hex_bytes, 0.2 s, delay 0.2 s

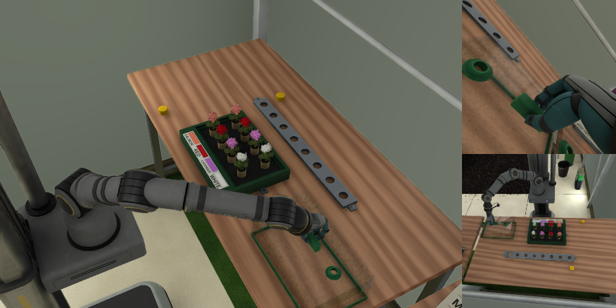R 201 980 684, 5 100 2, 90 -5 44, 11, tips 13 26 104, 17 50 105, 3 50 105. Base. Camera 1116, 0 70 71, 100 1 0

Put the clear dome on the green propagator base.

8B78226CD800800800FFF800800800800800800800800800800800800
